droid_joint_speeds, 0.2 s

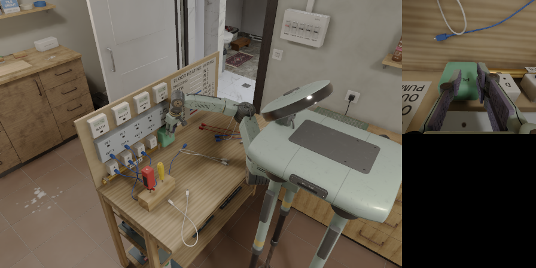R joints 51 102 -75 95 94 -93 45, 794 -20 946, 24 0 -97, -1 100 0, 27. Torso joints 590. Base. Camera -125 860 1919, 49 -62 -62, -78 -63 1

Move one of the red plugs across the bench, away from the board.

[0.26, -0.07, 0.09, 0.00, -0.01, -0.05, -0.30, 0.77, 0.000, 0.001, -0.002, 0.00]
